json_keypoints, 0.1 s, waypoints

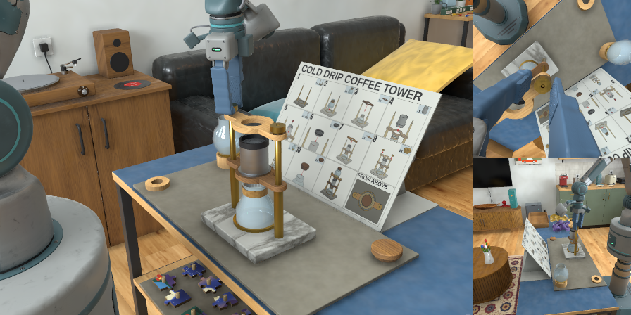R 506 184 261, 6 5 -100, 77 64 8, 35. Base. Camera 44 -644 542, 45 80 -39, 86 -50 -4
{"arm": {"points": [498.8, 177.8, 380.2, 485.4, 166.5, 258.3, 527.4, 201.3, 262.8]}, "base": [0.0, 0.0, 0.000]}

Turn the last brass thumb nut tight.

{"arm": {"points": [495.6, 177.9, 380.2, 493.7, 161.5, 258.2, 499.5, 215.7, 263.1]}, "base": [0.4, 0.9, 0.000]}
